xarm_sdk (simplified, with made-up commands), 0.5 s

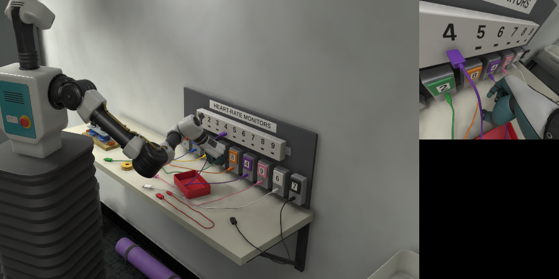R 403 -545 964, 30 10 -95, 14 -99 -6, 18, tips 15 24 124, 15 70 125, 6 44 74, -10 40 66, -21 39 60. Base. Camera -1200 -1150 1829, 85 34 -41, 37 -93 1
arm.set_servo_cartesian([403.1, -545.0, 963.5, -176.1, -17.8, 6.7])
arm.set_gripper_position(162)
arm.move_thumb(14.7, 23.6, 124.2)
arm.move_index(15.3, 69.9, 125.4)
arm.move_middle(5.8, 43.9, 74.2)
arm.move_ring(-9.9, 40.1, 66.2)
arm.move_little(-21.5, 38.7, 59.9)
base.move(0.0, 0.0, 0.0)

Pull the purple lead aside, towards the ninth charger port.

arm.set_servo_cartesian([410.7, -478.4, 955.0, -171.3, -15.6, 27.2])
arm.move_thumb(14.8, 23.5, 124.2)
arm.move_index(15.2, 70.1, 125.3)
arm.move_middle(5.7, 43.8, 74.3)
arm.move_ring(-9.9, 40.2, 66.3)
arm.move_little(-21.3, 38.7, 59.8)
base.move(0.1, 0.0, 0.0)
